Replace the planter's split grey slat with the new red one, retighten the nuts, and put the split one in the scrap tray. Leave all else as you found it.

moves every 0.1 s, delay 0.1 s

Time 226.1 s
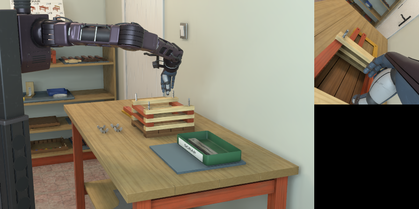C513 R512586704502600499486501599047t513509605i518569605m503569605r489570603l477571592e480522631

R477499556501531501500e508491533
R477499556501530501500e508492538
R478499556501531500500
R478500558501532500500
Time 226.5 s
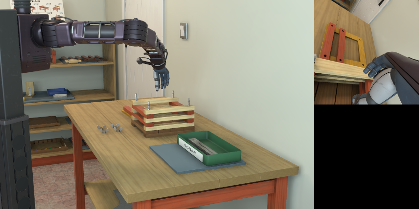C513 R504586725501600498525501597047t513509605i518569605m503569605r489570603l477571592e483519643

R478501559501533499500
R479504558501532499500
R480515552502530500500
R482529545501526500500
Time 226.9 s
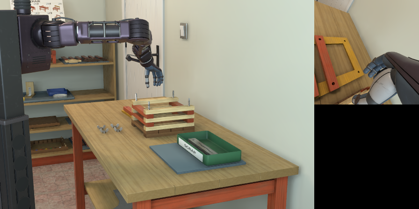C513 R497587748501600499562501578047t513510605i518569605m503569605r489570603l477571592e484520666

R485542538501522500500
R486549534501519500500
R487551532501518500500
R487550530500518500500e465536548
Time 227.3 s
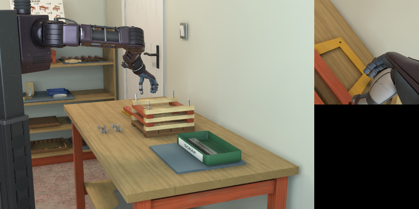C513 R491600764500600500583500556047t513510605i518569605m503569605r489570603l477571592e477530688

R489540525500515500500e466529539
R492528517500510499500
R496515509501506499500
hold
